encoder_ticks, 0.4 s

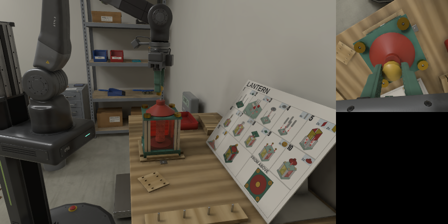R joints -15 22 92 0 66 -166, 485 47 244, 0 0 -100, -2 100 0, 29. Torso joints 479. Base. Camera 688 -660 406, -22 92 -32, 97 24 3
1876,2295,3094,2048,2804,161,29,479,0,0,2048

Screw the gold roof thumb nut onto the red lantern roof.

1878,2313,3096,2048,2783,159,20,479,0,0,2048
